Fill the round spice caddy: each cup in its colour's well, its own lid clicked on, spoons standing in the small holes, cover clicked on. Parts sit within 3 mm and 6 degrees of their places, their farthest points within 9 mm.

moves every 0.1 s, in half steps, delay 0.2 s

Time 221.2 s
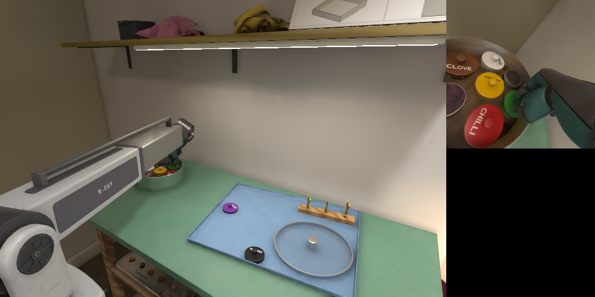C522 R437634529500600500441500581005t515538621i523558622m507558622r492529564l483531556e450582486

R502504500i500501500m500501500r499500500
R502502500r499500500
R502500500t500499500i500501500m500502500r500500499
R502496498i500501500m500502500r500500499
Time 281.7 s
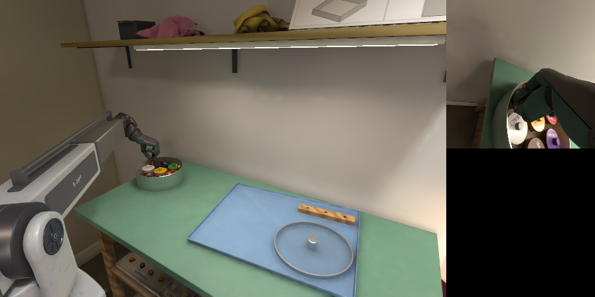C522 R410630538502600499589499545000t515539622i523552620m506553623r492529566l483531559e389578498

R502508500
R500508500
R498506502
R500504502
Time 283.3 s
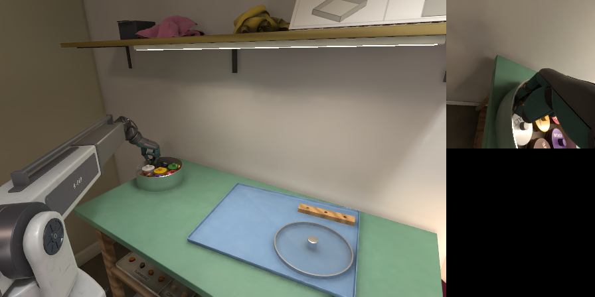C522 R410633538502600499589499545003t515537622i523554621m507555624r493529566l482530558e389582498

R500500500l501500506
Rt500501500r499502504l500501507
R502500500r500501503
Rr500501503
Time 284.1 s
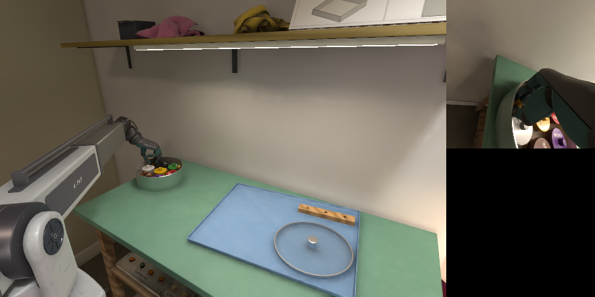C522 R410634538502600499589499545016t515532622i523562623m507563623r492531577l482531569e389582498

R505476497t500495500i500506500m500505500
R512452490t500492500i500509500m500508500
R540440467t500490500i500511500m500511500
R569444441t500490500i500510500m500510500
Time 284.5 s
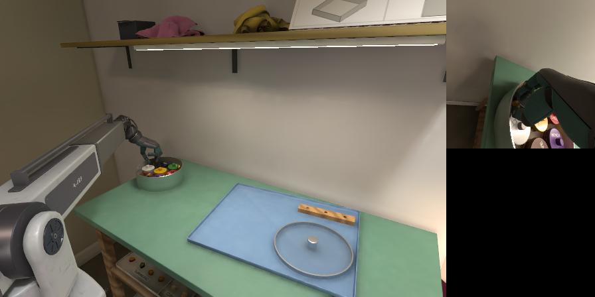C522 R411631537502600499589499545021t515529622i523566623m507566623r492531578l482532570e389580498

R593462421
R601480412
R605498411498502500500
R605506409
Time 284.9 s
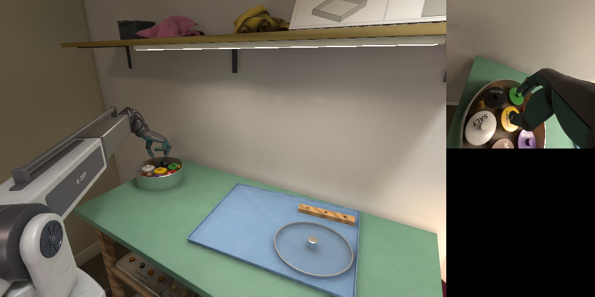C522 R425621525502600499589499545043t515519622i523577623m507577623r492531578l482532570e400571487

R605510411500502500500
R603510411
R603510411
R603510411
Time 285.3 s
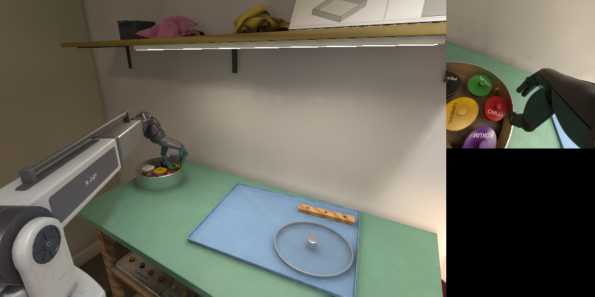C522 R446622506501600500590499544044t515518622i523577623m507577623r492531578l482532570e418571468

R605510411500502500500
R605508411
R605508411
R603510411
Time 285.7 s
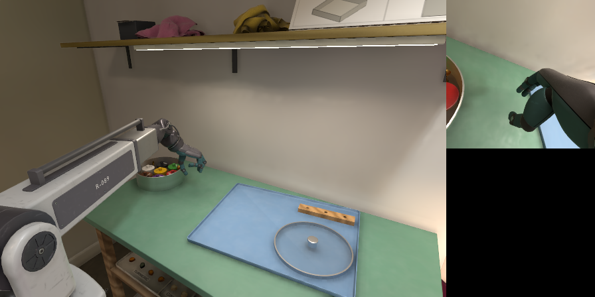C522 R468624487501600500590499543044t515518622i523577623m507577623r492531578l482532570e436573450

R605510411498502500500
R603510411
R603510413
R603510411500502498500
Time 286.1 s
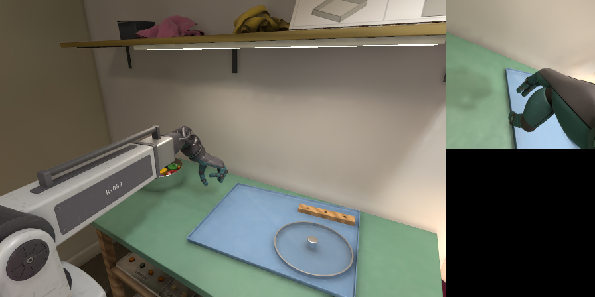C522 R489626468500600500590500543044t515518622i523577623m507577623r492531578l482532570e453574433

R603510411
R603510411500502500500
R605510411
R603510411
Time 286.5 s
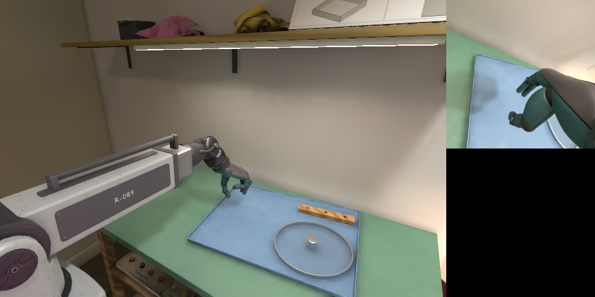C522 R510628449500600500591500542044t515518622i523577623m507577623r492531578l482532570e469576416

R603510411
R603510411498502500500
R605510411
R603510413
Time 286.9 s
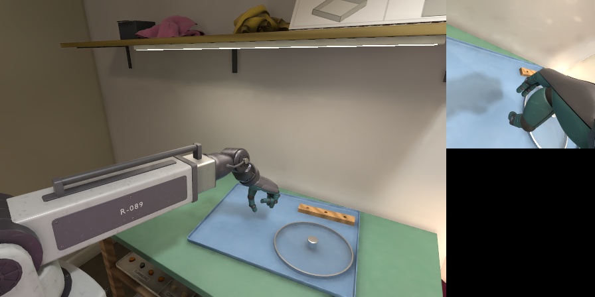C522 R531630430500600500591500542044t515518622i523577623m507577623r492531578l482532570e487578401

R600510414500502498500
R594512419
R577512434
R552512456
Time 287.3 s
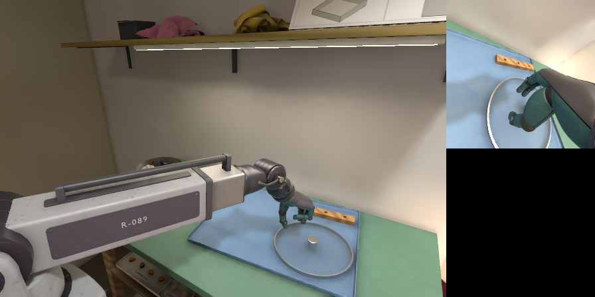C522 R550632414499600500591500541044t515518622i523577623m507577623r492531578l482532570e505579387

R526508478
R509504494
hold
hold
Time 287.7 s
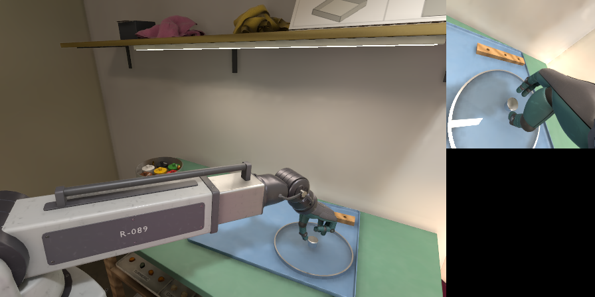C522 R562634403500600501591500541044t515518622i523577623m507577623r492531578l482532570e516581378

hold
hold
R497500504
hold
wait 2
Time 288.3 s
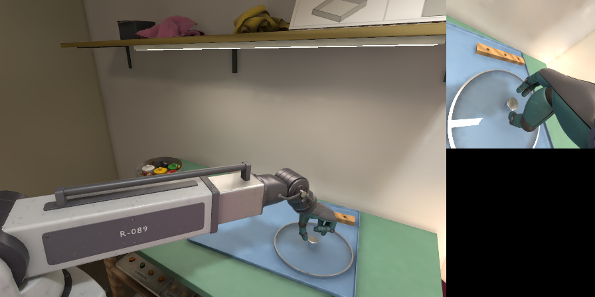C522 R562634403500600500591500541044t515518622i523577623m507577623r492531578l482532570e515581379

R499522504t500504500i500497500m500497500
R499540506t500507500i500493500m500494500
R499540504t500510500i500490500m500491500
R502528502t500511500i500489500m500489500
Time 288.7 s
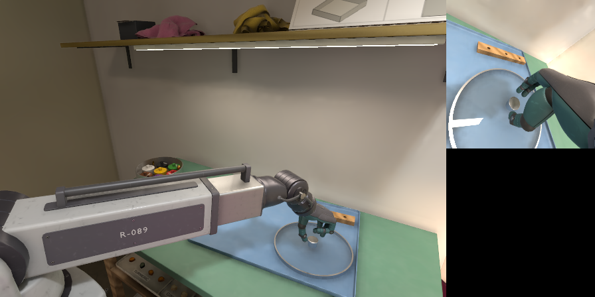C522 R561635404500600500591500541043t515519622i523577623m507577623r492531578l482532570e515583379

R500516502t500510500i500489499m500489500
R500506502t500504500i500497500m500495500
Rt501507497i499494498m499498498r500500498l501500499
Rt502518492i498489497m499493496r500499496l501499496
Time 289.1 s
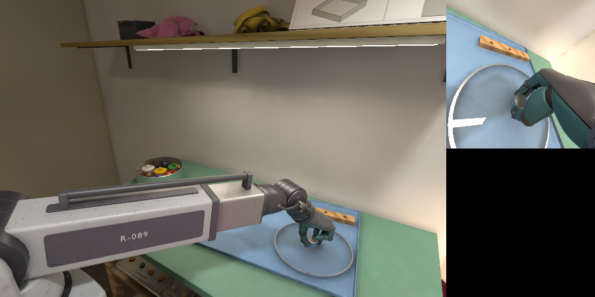C522 R562642404500600500591500541021t515530622i524566623m507565623r492531578l482532570e515588379

Rt503528486i498483495m499487493l502499496
Rr500499496l502499496
Rt503528487i498482495m499486494r500499496l502500496
Rr500499496l501499496
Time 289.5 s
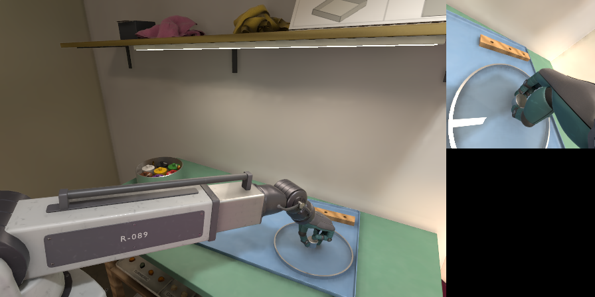C522 R561642404500600500591500541017t516532621i524564623m506564622r492530575l483531566e515588379

Rr500499496l501499496
Rr500499496l500499496
hold
Rr500499496
